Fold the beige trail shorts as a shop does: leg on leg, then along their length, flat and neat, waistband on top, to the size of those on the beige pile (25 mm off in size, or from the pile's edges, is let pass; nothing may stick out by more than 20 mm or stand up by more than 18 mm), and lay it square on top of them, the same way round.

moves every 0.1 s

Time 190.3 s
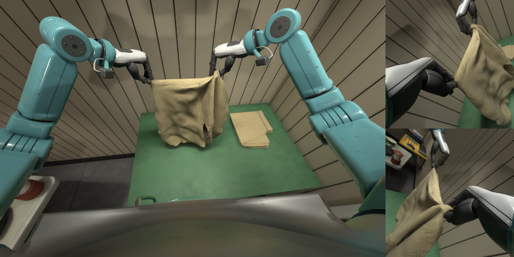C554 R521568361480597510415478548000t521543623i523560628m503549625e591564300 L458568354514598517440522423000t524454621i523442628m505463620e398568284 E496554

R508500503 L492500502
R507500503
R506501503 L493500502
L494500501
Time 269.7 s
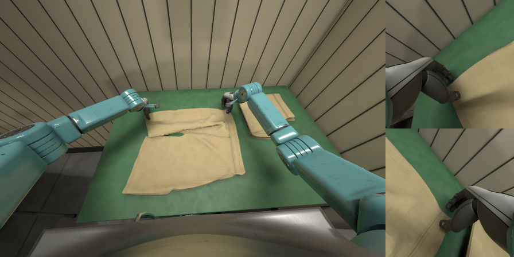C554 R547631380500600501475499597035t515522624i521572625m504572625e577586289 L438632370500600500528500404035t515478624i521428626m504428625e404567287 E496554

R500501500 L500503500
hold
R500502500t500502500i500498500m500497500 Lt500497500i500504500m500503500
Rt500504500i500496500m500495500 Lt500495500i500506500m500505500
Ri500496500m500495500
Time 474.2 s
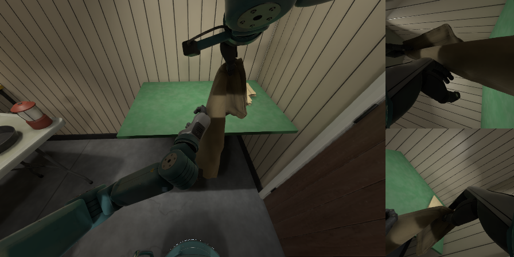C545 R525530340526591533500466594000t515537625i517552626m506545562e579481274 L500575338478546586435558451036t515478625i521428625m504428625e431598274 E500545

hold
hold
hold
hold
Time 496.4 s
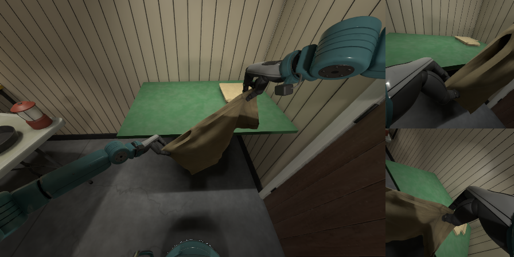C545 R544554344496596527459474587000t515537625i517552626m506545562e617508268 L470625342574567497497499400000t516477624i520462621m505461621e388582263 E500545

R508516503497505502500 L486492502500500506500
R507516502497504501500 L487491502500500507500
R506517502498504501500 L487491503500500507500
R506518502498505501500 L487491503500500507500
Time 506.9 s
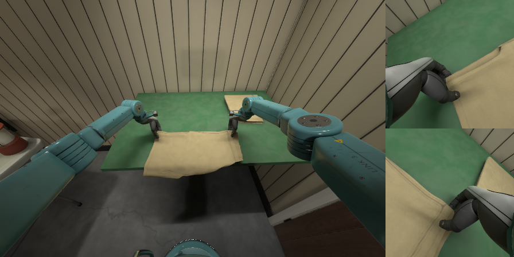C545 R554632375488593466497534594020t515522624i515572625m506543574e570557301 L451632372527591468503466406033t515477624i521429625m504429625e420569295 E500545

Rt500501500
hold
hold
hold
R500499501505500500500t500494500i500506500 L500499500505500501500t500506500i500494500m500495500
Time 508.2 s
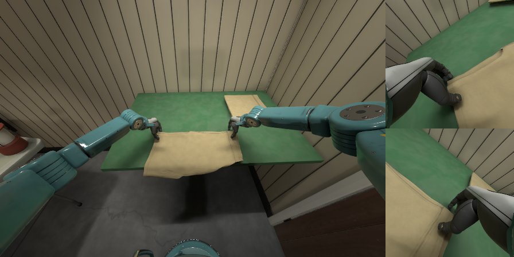C545 R554632376486599498496502600030t515515624i515578625m506543574e590547297 L451632373522597499504498400048t515484624i521422625m504421625e407576286 E500545

R500500499511500501500 L501500500512500501500
R499500499512500500500 L501499499512501501500
R499500499511500500500 L500499499511501502500
R500499500507500501500 L501500500507500501500
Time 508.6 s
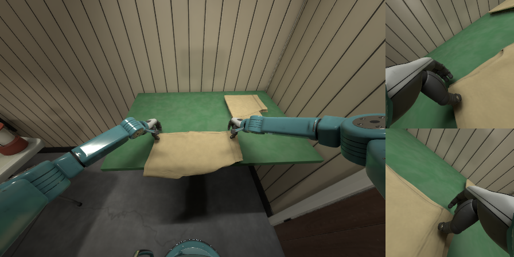C545 R553632376486598514496485599030t515515624i515578625m506543574e596552293 L451632374520597516503515401048t515484624i521422625m504421625e403580281 E500545

R501500501503500500500
hold
hold
hold
L500501500
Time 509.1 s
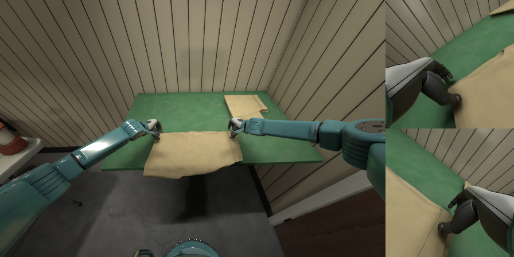C545 R554632377486598516496483598030t515515624i515578625m506543574e597553293 L452632374520596518504518402048t515485624i521422625m504421625e403581280 E500545

R500501500
L500502500
R500501500
R500501500 L500502500
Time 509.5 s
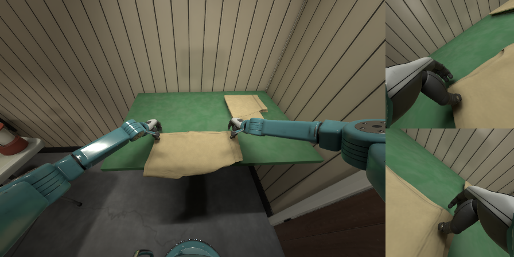C545 R554632377486598516496483598030t515515624i515578625m506543574e597554293 L452632374520596518504518402048t515484624i521422625m504421625e403581280 E500545

hold
L501501500
R500501501 L501501501
R500501502 L500502502
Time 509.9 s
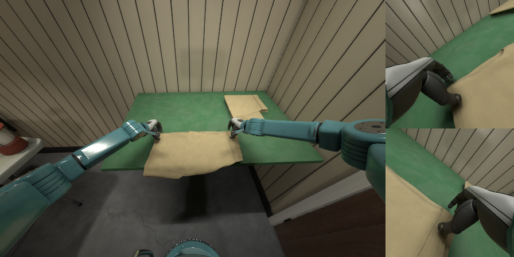C545 R554632377486598516496483598030t515515624i515578625m506543574e597554293 L452633374520596518504518402048t515485624i521422625m504421625e404581281 E500545

R500501504 L500501503
R500500505 L500501503
R500500505 L500501504
R499500505 L500501504
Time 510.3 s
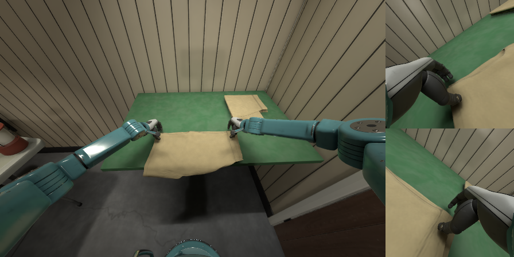C545 R554633378486598516496483598031t515515624i515578625m506543574e595554294 L452633376520596518504517402049t515485624i521422625m504421625e405581281 E500545

R500500505 L500500504
R500500505 L500500503
R500501505 L500501503
Rt500501501 Lt500499500
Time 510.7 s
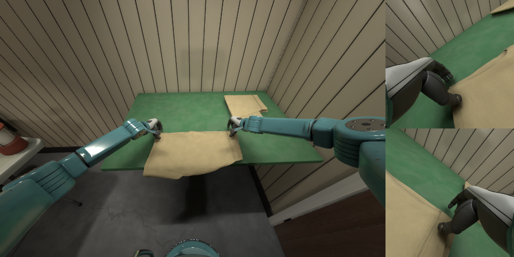C545 R554633381486598516496483598031t515515624i515578625m506543574e593554295 L452633377520596518504517402049t515486624i521422625m504421625e406580282 E500545

hold
Lt500498500
Rt500502500
R500498501 L500499501
R500489501 L500490501
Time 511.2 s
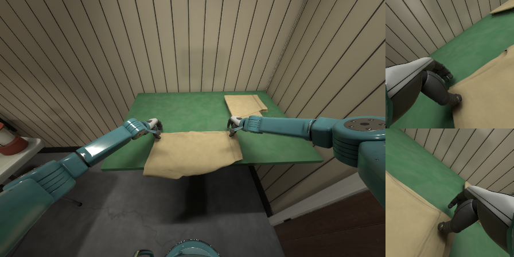C545 R553632381486598516496483598030t515515625i515578625m506543574e593553295 L452633377520596518504517402049t515485624i521422625m504421625e406580282 E500545

R500479500t500501499 L500480501
R500476500t500500499 L500479500
R500480499t500497500i500502500 L500483500500501500500m500501500
R499486496503500500500t500491500i500508500 L500491500501505502500
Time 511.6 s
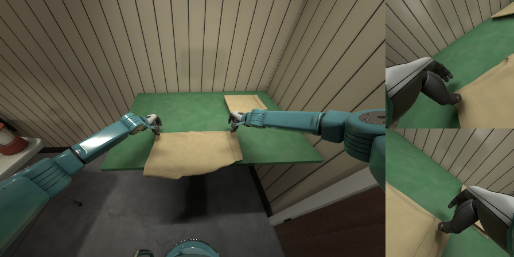C545 R553624381486598516496483598030t515516624i515578625m506543574e596548294 L452626377520596518503518402048t515484624i521422625m504421625e404578283 E500545

R498489493506501500500t500486500i500513500 L501497500502509504500
R498491486507501500500t500486500i500514500 L502500499502510505500
R496491481507501499500t500490500e518505487 L502499500503510505500
R495492475507501499500e518505486 L503500500503511505500
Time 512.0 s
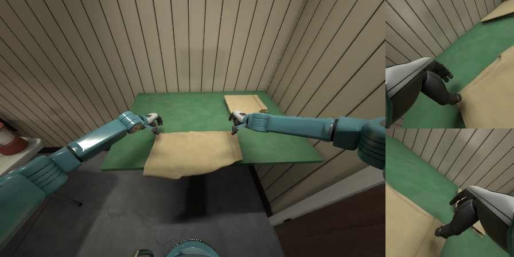C545 R552619375487596526497474596052t515501625i515593626m506543574e603550289 L452625377516597519488521403047t515484624i521422625m504422625e402576283 E500545

R493493471507501500500e518507484 L503500499502511505500
R492493467507501500500e518508483 L504500499502511504500
R491494464507501499500e516508484 L505500499503511504500
R490495461507501499500e514509485 L505501499503511505500
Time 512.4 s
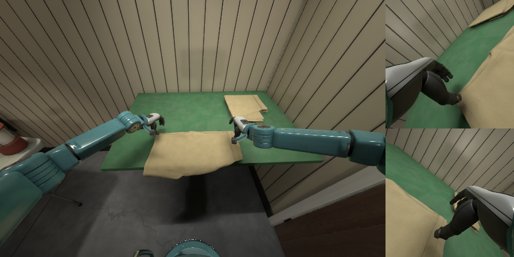C545 R549616362488592536499463593054t515499624i515594626m506543574e611553282 L454625377513597520471523407047t515484624i521422625m504422625e401574284 E500545

R490495459507501499500e511509486 L506500499502511505500
R489495458507500500500e509510487 L507500499502511505500
R488496458507500500500e506511489 L508500499503511505500
R487497458507501499500e503513492 L509500499503511504500
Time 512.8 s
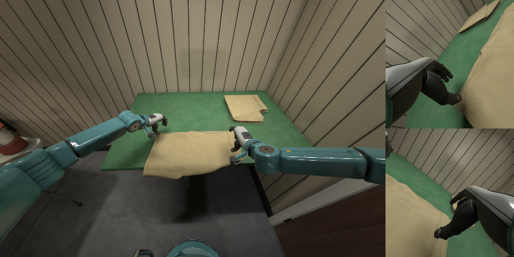C545 R545613345489588546499453588054t515499624i515594626m506543574e615557277 L457625376509597522455524414047t515484624i521422625m504422625e402571286 E500545

R486497459507501499500e498515495 L509500498502510504500
R486498460507501499500e496517497 L509500498502510505500
R486498463507501499500e493518499 L510500498502511505500
R486499466507501499500e490520501 L511500498503511505500
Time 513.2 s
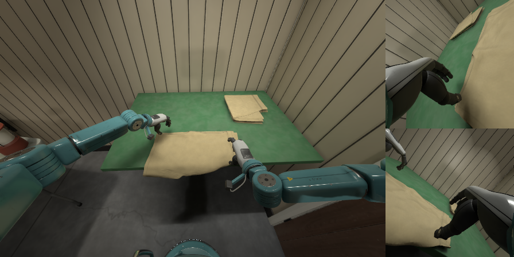C545 R539612328491583556500444583054t515499624i515594626m506543574e613564275 L461625376506597524440523423047t515484624i521422625m504422625e403569288 E500545

R486500470506501499500e487521502 L511500498503511505500
R486500474506501499500e485521503 L512500498502511505500
R485500479507501500500e483521503 L512500498502511504500
R485502483508501500500 L513501498502511504500
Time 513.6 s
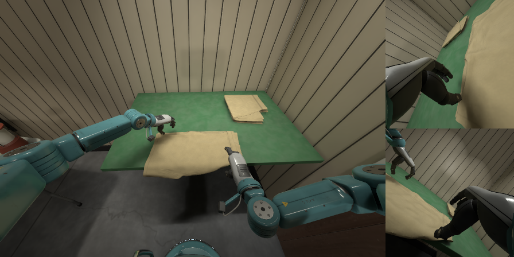C545 R533611317492577564501436577054t515499624i515594626m506543574e607573276 L465625375503596527427521435047t515484624i521422625m504422625e405568290 E500545

R485504485508501499500e482524498 L513501498503511505500
R485506486507501499500e483527493 L514501497503511505500
R484509487507501499500e483529488 L515500497502510505500
R484511488507501499500e483529486 L515500497502510505500
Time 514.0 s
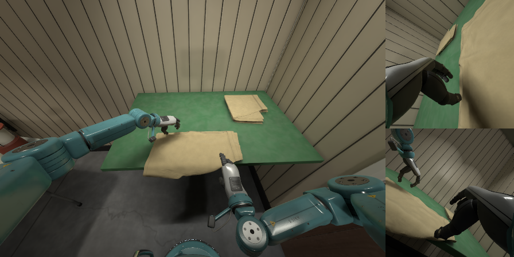C545 R526614311494569572501428570054t515499625i515594626m506543574e599584274 L471625374501595531416517448047t515484624i521422625m504422625e409567292 E500545

R483513488507501499500e483527484 L516500498503511504500
R483515488507501499500e482526482 L516501497503511504500
R483517488508501499500e482525481 L517500497502511505500
R482519489508500500500e481524480 L517501497502511505500
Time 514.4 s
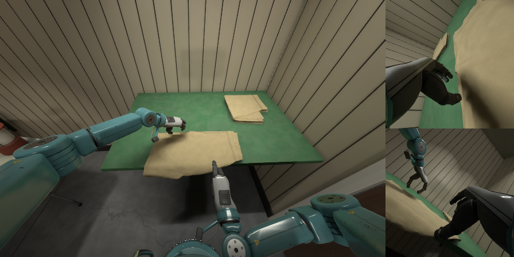C545 R519619306497561579501421561054t515499625i515594626m506543574e591596266 L478625373499594534408513463047t515484624i521422625m504422625e413567294 E500545

R481521490507500500500e480522478 L518501497503511505500
R481522490507501499500e479521475 L518501497503511505500
R481523490507501499500e478520474 L519500497502510505500
R481524492507500500500e476518477 L519501497502510505500
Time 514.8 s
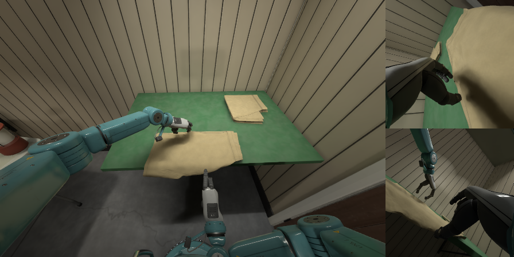C545 R511628302498552585501415552054t515499625i515594626m506543574e582605256 L486625372498592538403507479047t515484624i521422625m504422625e420567296 E500545

R481525494507500500500e474516478 L520501497503511505500
R480527495507501499500e469513482 L520501496503511504500
R481525495506501499500e468510484 L519501496502510504500
R488515497e480505490 L512501498501506503500
